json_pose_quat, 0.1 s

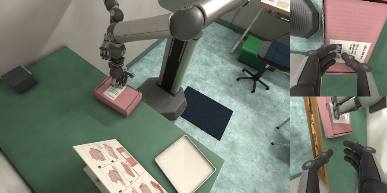R 436 -196 920, 68 32 -66, 71 -3 71, 26, tips 0 -23 145, 23 21 146, 0 21 147, -23 21 146. L 513 -51 871, 7 0 -100, 99 12 7, 12, tips 0 16 145, 23 -14 147, 0 -14 147, -23 -14 147. Base. Camera 867 364 1577, -46 -30 -84, -63 78 7
{"right": {"position": [0.436, -0.196, 0.920], "rotation": [0.160, 0.610, 0.678, 0.378], "gripper": 0.026, "thumb": [0.000, -0.023, 0.145], "index": [0.023, 0.021, 0.146], "middle": [0.000, 0.021, 0.147], "ring": [-0.023, 0.021, 0.146]}, "left": {"position": [0.513, -0.051, 0.871], "rotation": [0.025, 0.662, 0.749, 0.025], "gripper": 0.012, "thumb": [0.000, 0.016, 0.145], "index": [0.023, -0.014, 0.147], "middle": [0.000, -0.014, 0.147], "ring": [-0.023, -0.014, 0.147]}, "base": [0.000, 0.000, 0.000]}

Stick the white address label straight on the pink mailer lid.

{"right": {"position": [0.435, -0.196, 0.920], "rotation": [0.161, 0.610, 0.678, 0.378], "middle": [0.000, 0.020, 0.147]}, "left": {"position": [0.514, -0.037, 0.897], "rotation": [0.031, 0.662, 0.749, 0.019], "gripper": 0.013, "thumb": [0.000, 0.015, 0.145], "index": [0.023, -0.015, 0.147]}}
